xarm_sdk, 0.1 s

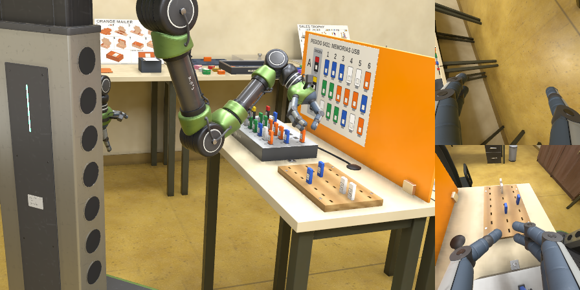R 339 -556 889, -68 -38 -63, -56 82 11, 17, tips 0 -18 145, 12 16 146, -12 17 146. L 510 221 700, 72 0 -69, -69 0 -72, 126, tips 0 75 145, 12 -74 147, -12 -74 147. Base. Camera -1029 -807 1263, 89 34 -31, 38 -93 5
right.set_servo_cartesian([338.9, -555.9, 889.2, 170.2, -50.3, -138.2])
right.set_gripper_position(118)
right.move_thumb(0.0, -17.9, 145.2)
right.move_index(11.5, 16.3, 146.2)
right.move_middle(-11.5, 17.0, 146.4)
left.set_servo_cartesian([509.7, 220.8, 700.3, -133.8, -0.1, -90.1])
left.set_gripper_position(850)
left.move_thumb(0.0, 75.2, 145.4)
left.move_index(11.5, -74.1, 146.5)
left.move_middle(-11.5, -74.1, 146.5)
base.move(0.0, 0.0, 0.0)

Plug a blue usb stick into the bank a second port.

right.set_servo_cartesian([275.9, -595.4, 888.2, 170.4, -50.8, -138.9])
right.move_thumb(0.0, -17.5, 145.3)
right.move_index(11.5, 15.8, 146.1)
right.move_middle(-11.5, 16.3, 146.4)
left.set_servo_cartesian([509.7, 220.8, 700.2, -133.8, -0.1, -90.0])
base.move(-0.2, -0.1, 0.0)
